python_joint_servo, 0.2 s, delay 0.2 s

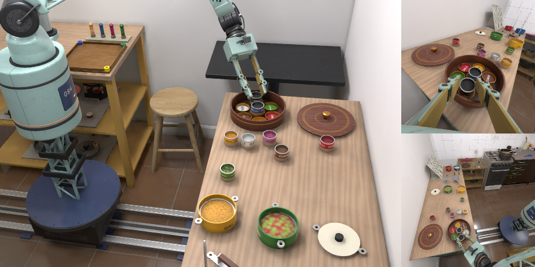R joints -24 62 93 -78 53 -31, 927 114 72, 41 -67 -61, -85 -52 0, 51. Torso joints 216. Camera 1015 -1374 1050, -17 76 -63, 98 19 -4
arm.servo_j([-0.423, 1.084, 1.628, -1.358, 0.928, -0.548])
arm.gripper.move(0.051)
torso.move(0.216)

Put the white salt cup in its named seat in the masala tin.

arm.servo_j([-0.421, 1.086, 1.629, -1.361, 0.920, -0.539])
arm.gripper.move(0.066)
